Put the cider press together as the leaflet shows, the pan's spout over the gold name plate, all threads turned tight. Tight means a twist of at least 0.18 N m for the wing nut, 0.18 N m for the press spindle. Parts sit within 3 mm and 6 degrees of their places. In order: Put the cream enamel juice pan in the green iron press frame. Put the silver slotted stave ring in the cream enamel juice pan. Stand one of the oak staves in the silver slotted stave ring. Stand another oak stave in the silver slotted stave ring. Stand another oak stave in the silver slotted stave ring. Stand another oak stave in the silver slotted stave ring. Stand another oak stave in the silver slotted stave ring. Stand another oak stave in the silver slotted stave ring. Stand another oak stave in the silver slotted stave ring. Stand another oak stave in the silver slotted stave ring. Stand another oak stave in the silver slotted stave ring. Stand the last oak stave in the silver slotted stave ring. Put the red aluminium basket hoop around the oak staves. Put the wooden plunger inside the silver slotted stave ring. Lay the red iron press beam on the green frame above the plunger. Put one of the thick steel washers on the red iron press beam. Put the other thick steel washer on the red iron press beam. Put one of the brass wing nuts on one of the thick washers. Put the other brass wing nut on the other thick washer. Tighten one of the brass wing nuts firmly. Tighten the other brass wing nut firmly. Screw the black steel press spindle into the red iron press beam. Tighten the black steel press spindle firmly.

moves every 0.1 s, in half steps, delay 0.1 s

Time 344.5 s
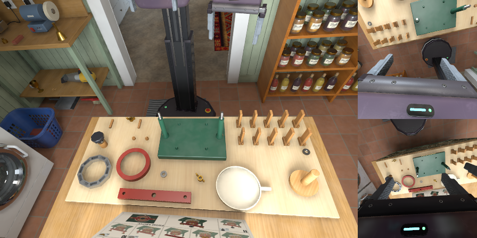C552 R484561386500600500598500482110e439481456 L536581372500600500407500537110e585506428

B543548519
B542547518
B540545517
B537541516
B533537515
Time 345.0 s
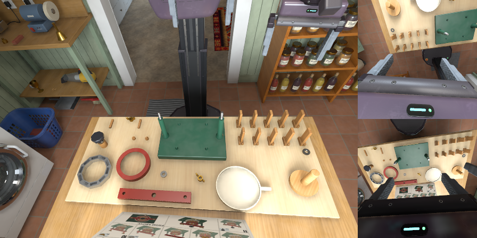C552 R514561359500600500599500489110e463481427 L567581349500600500405500530110e611506409

B527530512
B521523509
B514515506
B507507503
hold
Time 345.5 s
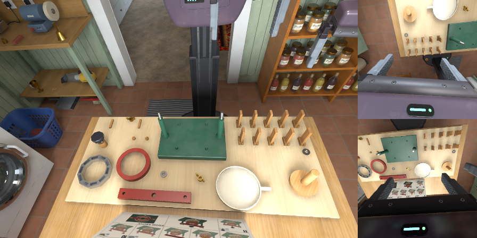C552 R530560346500600500600500492110e474481415 L584581338500600500404500526110e623506401

hold
hold
hold
hold
R488510498500508500500 L491514495
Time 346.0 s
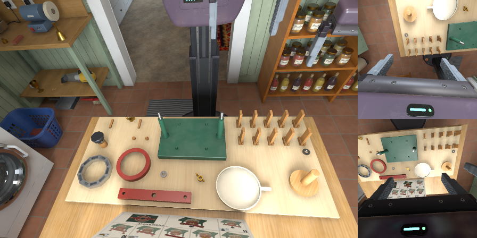C552 R529560347500600500600500492110e474481414 L583580339500600500404500526110e623506401

R467524499500520500460 L471528491500500500460
R439542496500536500460 L448552485498500499460
R417560490498552499460 L430572475498500499460
R407574487498560499500e439518454 L421586470
R402580486500564500460e422532437 L420592467
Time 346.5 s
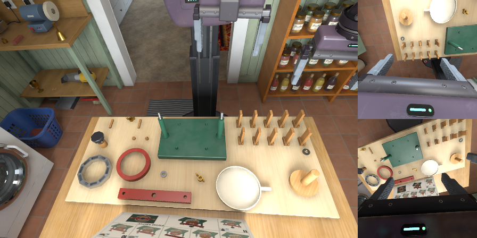C552 R515572345500600500592500460098e463482408 L572594333501600500404501526108e615509388

R403580485500564500464e415544434 L423594467499500502460
R405578486499564502500e413554438 L425594468499500502460e445556428
R404578490499566502500e411566444 L425594471499500502460
R404578490500566500500e407580449 L424594473499500502473
R401580488500564500500e409590456 L422594472
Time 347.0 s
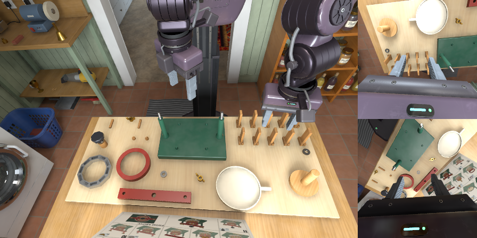C552 R489595340500600500550500414055e436499392 L551621324500600501404500526036e598523370

R399580486500564500500e416592469 L423594470
R401580488499566502500e430580484 L425596468497502500500
R404580487499566502500e440578491 L428598468e413592469
R405578486500564500500e447574498 L431598471
R407578487500564500500e453572503 L437598473
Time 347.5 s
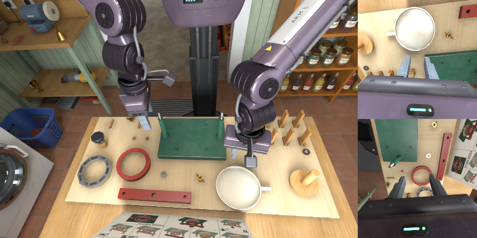C552 R461618335500600500489500401055e415521389 L529648315500600501404500527031e574544360

R411574488499562502500e461570504 L442592475e401598506
R411572488499560502500 L450588479e398606522
R412574487499562502500e476562504 L467570486e413588529
R411576485499564502500e482568503 L487548494e437566528
R407578487500564500500 L500526500
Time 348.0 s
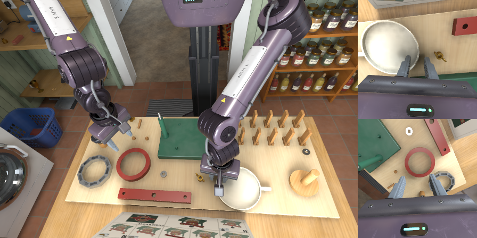C552 R435640331500600501434500425055e406539392 L515672309500600501404500527031e552567365

R408578486500564500500
R408578486499564502500
R409578484497564500500 L505496504
R413574485497562500500
R418568486499558502500
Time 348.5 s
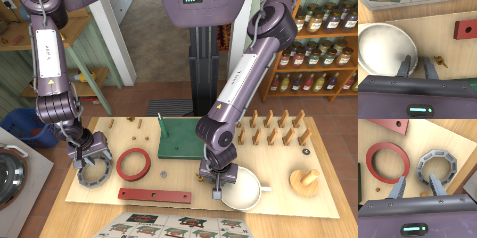C552 R408662327500600501402501479055e407555390 L515674309500600500404500527031e551568366

R438550490499544502500
R465530495497526500500
R487512497497512500500
R499500502499504502500
hold
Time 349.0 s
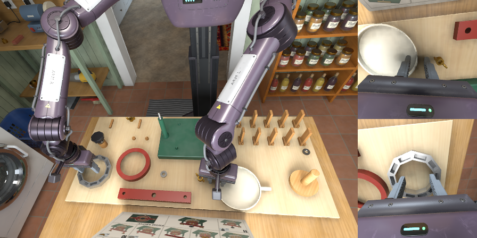C552 R395673324500600500400500509055e412564387 L515674309500600500404500527031e551568366

hold
hold
hold
L505498507
R506496505 L509496508
R506494508 L511496509
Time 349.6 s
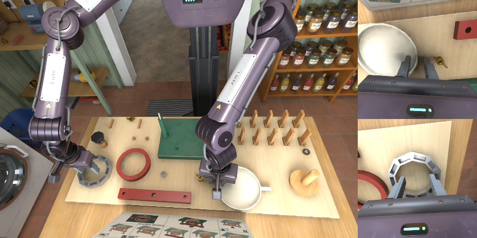C552 R395673324500600500400500508055e412564388 L515674309500600500404500527031e552567365

hold
hold
hold
L504508514500510500500
L506518521500516500500
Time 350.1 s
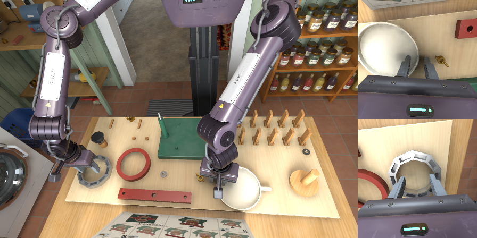C552 R395673325500600500400500508055e411563388 L516675310500600500405500530031e553567365

L507522519500510500500
L505520509500504500469
L503512505
hold
hold
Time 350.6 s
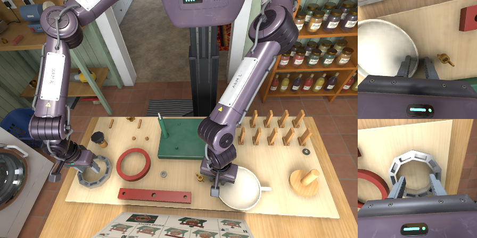C552 R395673325500600500400500509055e411563388 L516680311500600500406500535023e553570366

hold
hold
hold
hold
L505478504
L502454504500498500500
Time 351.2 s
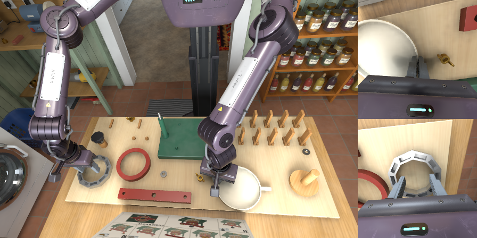C552 R395673325500600500400500508055e411563388 L516679312500600500406500535003e554569365

L489420504500488500500
L472390505500476500500
L454378508501462498500
L442380514501446498500
L431386523501430498500
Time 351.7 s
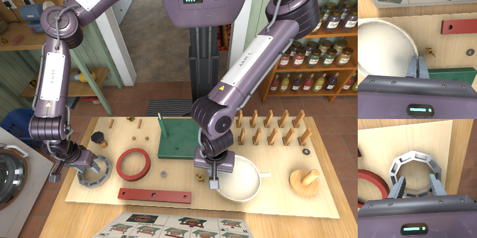C552 R396673325500600500400500508055e411563388 L508654312499600500401499512003e556553362

L430394538500418500500e455458510
Re512506492 L437416560500406500500e474466507
L453446575501398498500e492486501
L474494588501404498500e506502499
L491538586501416498500e509504495
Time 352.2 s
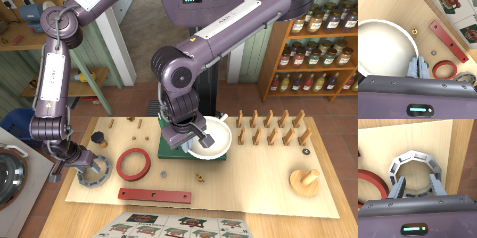C552 R395673325500600500400500508055e411563388 L491632326499600500427499432004e555546362

L501584574500436500500e500514500
L509610555501458498500e489540504
L507606535503476500500e481556505
L505592519502488501500e481560507
L504568508e482552509
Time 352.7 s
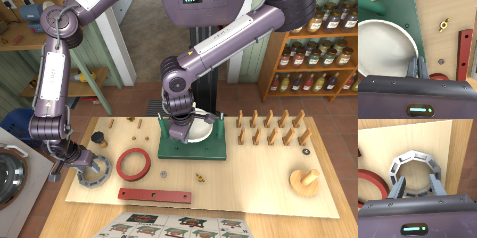C552 R395673325500600500400500508055e411563388 L491657340500600500464500407003e554557363

L503546505500498500500
L503522505
L505504504
hold
L503498503503500500500
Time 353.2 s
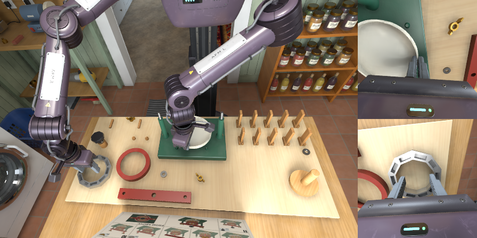C552 R395673325500600500400500509055e411563388 L491666341500600499466499406003e553561364

hold
hold
hold
hold
L503496503
L502496501
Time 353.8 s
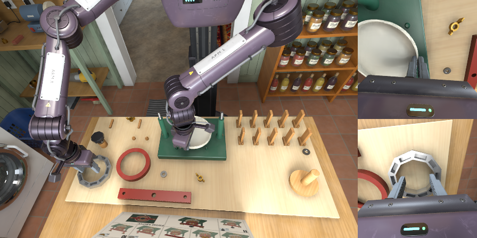C552 R395673325500600500400500508055e411563388 L491667341500600500466500406003e553562364

hold
hold
hold
R511510509 L502502504501502498500
R517522514 L502510504
R512526510 L500516503500502500500
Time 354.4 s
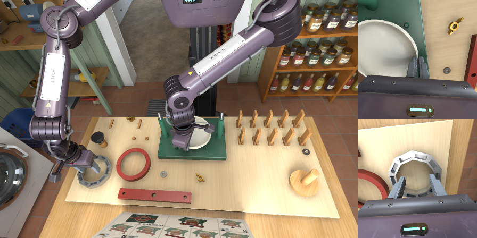C552 R397675325500600500400500508055e411564388 L490667341500600500465500406003e551563364

R505522507 L502520501
R505510504 L504518501
R503500505500500500523 L505512504
R502496504 L503506505
hold
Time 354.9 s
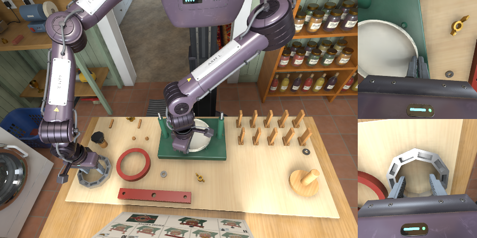C552 R397679326500600500400500509055e413567388 L490672341500600500465500406003e550565365

hold
hold
hold
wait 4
L505500504500500500519
hold
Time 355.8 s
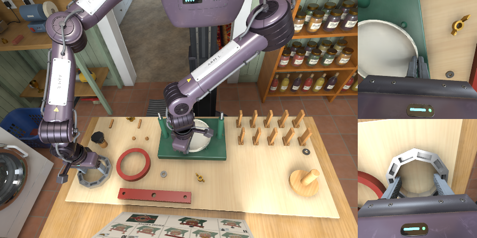C552 R397679326500600500400500509074e413567388 L490672341500600500465500406003e550565365

hold
hold
hold
hold
R505488504 L503490503
R505472504 L503474503
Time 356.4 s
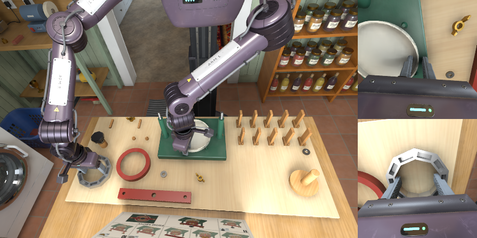C552 R397679326500600501400500508074e413566388 L490672341500600500465501406022e550565365

R523452498 L512450502499504502500
R554436488 L526430501500512500500
R586430481 L555426496500524500508
R608436480 L589438493502542501500e578438482
R618444484 L613454493502554501500
